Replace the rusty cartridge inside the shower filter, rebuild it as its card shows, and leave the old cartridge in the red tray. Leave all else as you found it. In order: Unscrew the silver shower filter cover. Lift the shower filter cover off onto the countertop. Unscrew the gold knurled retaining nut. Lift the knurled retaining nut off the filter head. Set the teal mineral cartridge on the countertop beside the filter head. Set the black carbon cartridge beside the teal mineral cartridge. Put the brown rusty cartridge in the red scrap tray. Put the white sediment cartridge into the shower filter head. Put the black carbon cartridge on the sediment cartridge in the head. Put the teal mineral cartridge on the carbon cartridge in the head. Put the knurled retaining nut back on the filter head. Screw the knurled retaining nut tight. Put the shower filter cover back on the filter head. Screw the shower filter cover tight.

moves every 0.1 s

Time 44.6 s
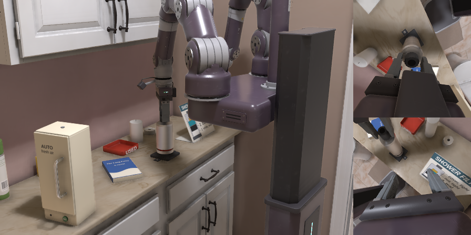C517 R520599658448584485473500596077e561488641 L484610628500600500511500401050e498498589

L500499498501532500500
L500499498501511500500
L500499498500502500500
L500499499500500500478
hold
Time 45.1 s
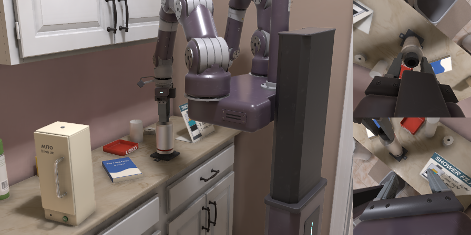C517 R520599658448584485473500596077e561488641 L484610628500600500482500402038e498498589

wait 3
L500499498500500500492
hold
hold
L500499498500477500500
L500499498500453501500
L500499498500445501500
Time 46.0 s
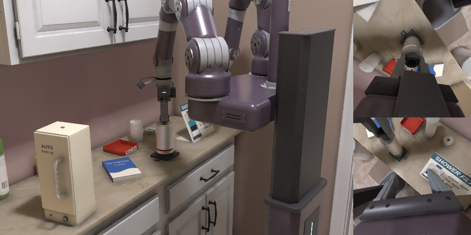C517 R520599658448584485473500596077e561488641 L484610628500600500516500401035e498498589

L500498498499445501500
L500498498499446501500
L500498498499445501500
L500498498499444501500
L500498498499445501500
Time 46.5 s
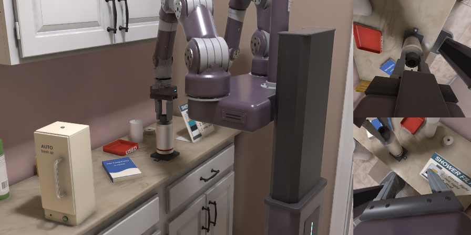C517 R520599658448584485473500596077e561488641 L484610628500600501594500465035e498497588

L500497498499446501500
L500497498499445501500
L500497498498444501500
L500497498498445500500
L500497498498445500500
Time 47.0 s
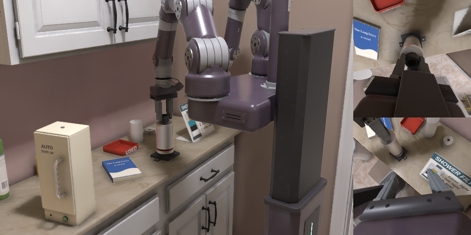C517 R520599658448584485473500596077e561488641 L484609628500600501577499563035e498497588

L501498498499445501500
L500498498500445501500
L500498498501446500500
L500498498500445500500
L500498499500445501500
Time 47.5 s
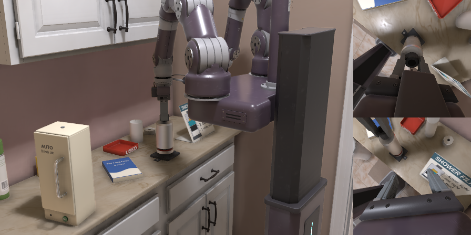C517 R520599658448584485473500596077e561488641 L484609628500600500494500600035e498497588

L500498499500445501500
L501498499500444500500
L501498499500445500500
L500498498500446501500
L500498498500445501500
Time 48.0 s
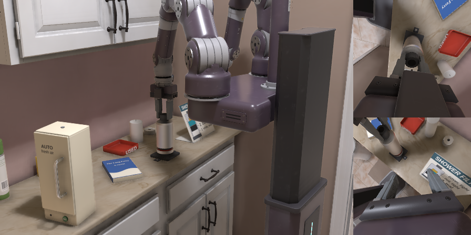C517 R520599658448584485473500596077e561488641 L484609628500600500411500545035e498497588

L500499498500448501500
L500499499500468500500
L500499499500489500500
hold
hold
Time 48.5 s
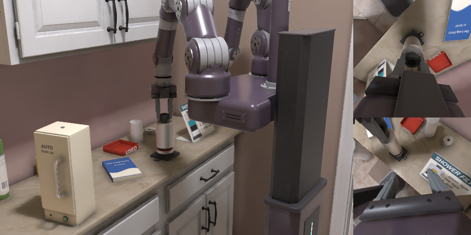C517 R520599658448584485473500596077e561488641 L484609628500600500401500487035e498497588

L501491498
L501482498500501500500
L500475499500509500500
L500470499500518500500
L500467499500525500500
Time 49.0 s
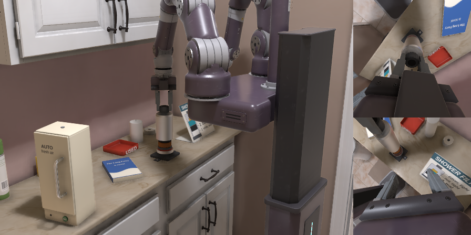C517 R520599658448584485473500596077e561488641 L484599628500600500400500501035e500490584

L500466498500531499500
L499469496500533499500
L497473492500534500500
L495483482500534500500
L493492473500534499500
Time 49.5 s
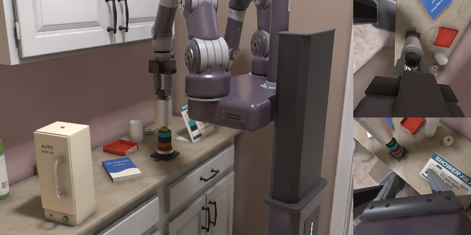C517 R520599658448584485473500596077e561488641 L483584624500600500419500559035e501481576

L492497468500533499500
L492498467500533500500
L492500468500534500500
L493503470500534500500
L493507473499534500500
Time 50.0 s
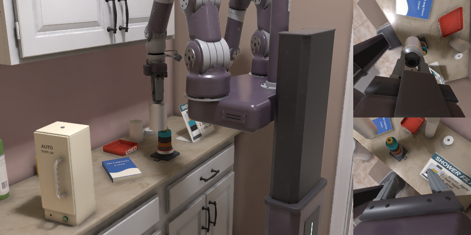C517 R520599658448584485473500596077e561488641 L479585608500600501470499595035e499475567

L494510477499534500500
L496514481500534500500
L497517485500534500500
L498521488500534500500
L499525491500533500500
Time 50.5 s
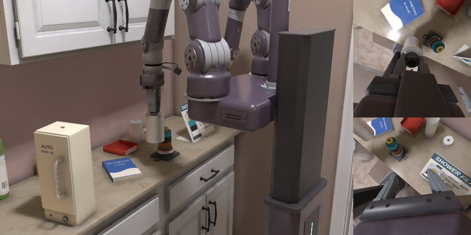C517 R520599658448584485473500596077e561488641 L476594599500600500534500594035e496478567

L500528494500533500500
L500530497501534500500
L500531499501534500500
L501531499500533500500
L501528498500529500500
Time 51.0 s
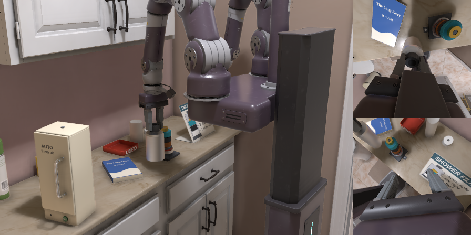C517 R520599658448584485473500596077e561488641 L476610598500600500580500560035e490490575

L501523498500523500500
L501516499501513500500
L501510499
L500504498
L500500498500500500500
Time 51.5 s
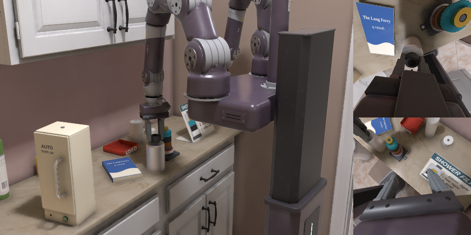C517 R520599658448584485473500596077e561488641 L476620598500600500593500535035e488497578

hold
hold
L500500499500500500521
hold
hold
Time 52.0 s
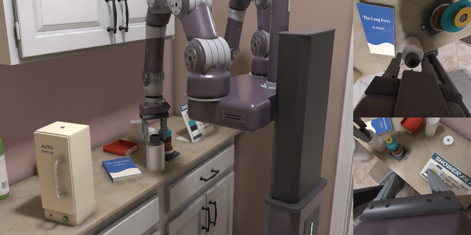C517 R520599658448584485473500596077e561488641 L476620597500600500594500535056e488497579

hold
hold
hold
L501496499500505500500
L501492499500511500500
L500487499500520500500
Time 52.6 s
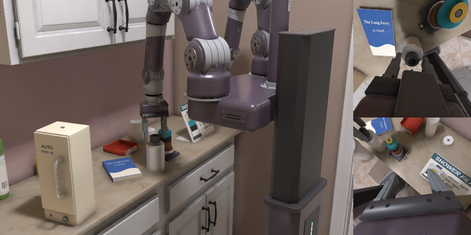C517 R520599658448584485473500596077e561488641 L476618598500600500597500524056e488496578

L500483499500529500500
L501482501500533500500
L502484504500534500500
L502488508500535499500
L503493512500535499497
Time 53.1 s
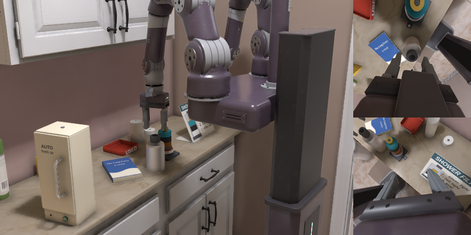C517 R520599658448584485473500596077e561488641 L477610600500600500592500462056e491490576

L504496516500535500500
L506498517500535500500
L506499518501534500500
L506500519501534499500
L506500519501535499500
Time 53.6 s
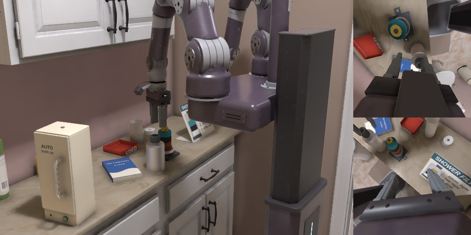C517 R520599658448584485473500596077e561488641 L479610610500600500555500416053e494492580

L506499518501534500497
L505499519501534500500
L506500518500535500500
L506500518500534500500
L505500518501534499500
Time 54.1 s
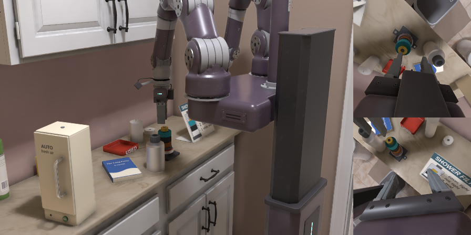C517 R520599658448584485473500596077e561488641 L482610622500600499485499401050e497495585

L504502515501535499500
L504504513501534500500
L504509509501534500500
L502512505501534500500
L501514502501532500500
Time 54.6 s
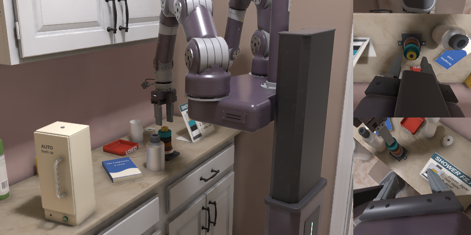C517 R520599658448584485473500596077e561488641 L484615628500600500428500430050e498500590

L500515499500527499500
L500514499500516500500
L500512498501507500472
L501506498
hold
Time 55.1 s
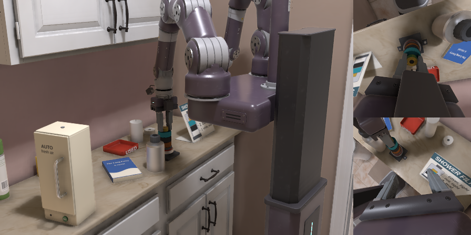C517 R520599658448584485473500596077e561488641 L484621628500600500415500447028e497506592

L500499499500500500500
hold
L500499499500500500493
L500499499500500500504
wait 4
L500499499500477501500
L500499499500453501500
L500499499500445501500
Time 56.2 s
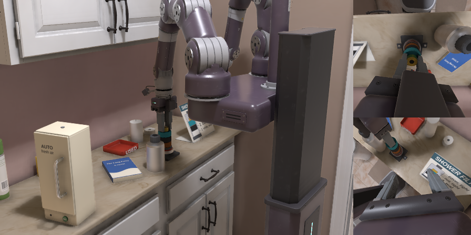C517 R520599658448584485473500596077e561488641 L484621628500600500430500428028e497506592

L499499499500446501500
L499498498500446501500
L499498498499445501500
L499498498499444501500
L499498498499444501500
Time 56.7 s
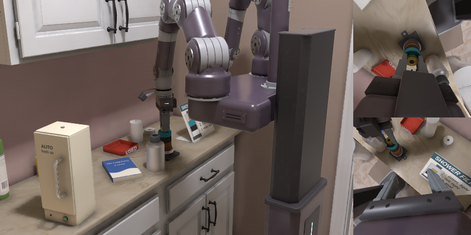C517 R520599659448584485473500596077e561488641 L484621629501600501536501407028e497506592

L499498497499445501500
L499498497498446501500
L500498497498445501500
L500498497499445500500
L500498497499445500500
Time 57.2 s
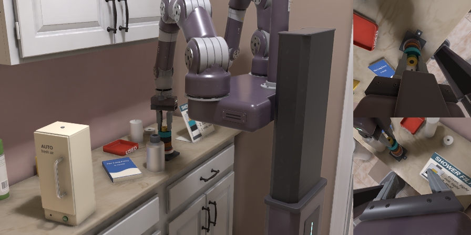C517 R520599658448584485473500596077e561488641 L484621629500600500599500485028e497506592

L500497496499445500500
L501497496499445500500
L501497496499446500500
L501497497499445500500
L501497497499444500500
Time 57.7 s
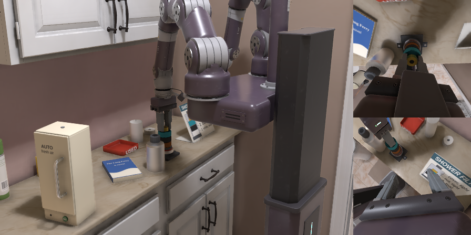C517 R520599658448584485473500596077e561488641 L484621629500600501571499571028e497505592

L501497497499445501500
L502497497499445501500
L502497497499445500500
L502497498499445500500
L502497498499446500500
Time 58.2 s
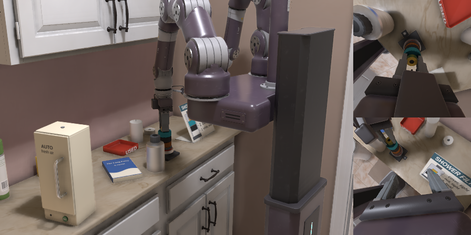C517 R520599658448584485473500596077e561488641 L483620628500600501463499593028e497505592

L502496498499446500500
L502496498499445500500
L501496499499445500500
L501496499500445500500
L501496499500448500500
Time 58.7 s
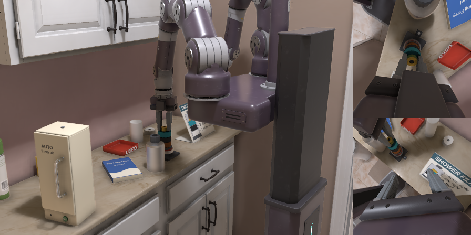C517 R520599658448584485473500596077e561488641 L484620628500600500401500516028e497505592

L501496499500468500500
L500496499500490500500
hold
hold
L500496499500500500514
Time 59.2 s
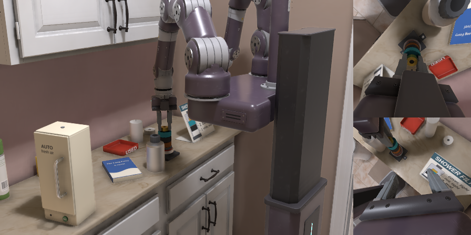C517 R520599658448584485473500596077e561488641 L484620628500600500401500487028e497505592

hold
hold
hold
L501500498500512500500
L501500498500535500500
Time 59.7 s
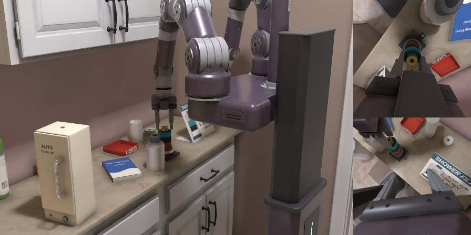C517 R520599658448584485473500596077e561488641 L484620628500600500400500502042e497505591

L500500498500550500500
L500500499500554500500
L500499499500555499500
L500499498500555499500
L500499498500555499500
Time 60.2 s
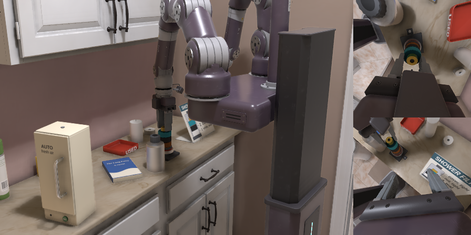C517 R520599658448584485473500596077e561488641 L484620628500600500451500587042e497505592

L500500499500555500500
L500500499501554500500
L501499498500555499500
L500499498500555499500
L500499499500554499500
